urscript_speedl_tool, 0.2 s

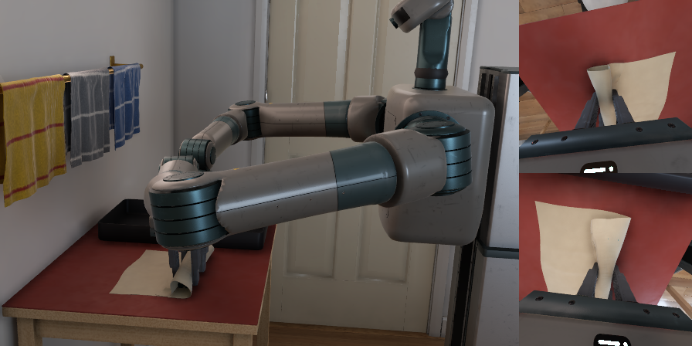R -136 523 1268, -1 99 -14, 99 0 -10, 31. L -143 521 1193, 3 97 26, -99 0 11, 31. Base. Camera 539, 1 23 97, 100 -3 0

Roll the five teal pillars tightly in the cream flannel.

speedl(in_tool([-0.001, 0.011, -0.001, 0.00, 0.00, 0.00]), a=5) # right
rq_move(179) # right
speedl(in_tool([-0.002, 0.001, 0.001, 0.00, 0.00, 0.00]), a=5) # left
rq_move(171) # left
set_base([0.000, 0.000, 0.00])
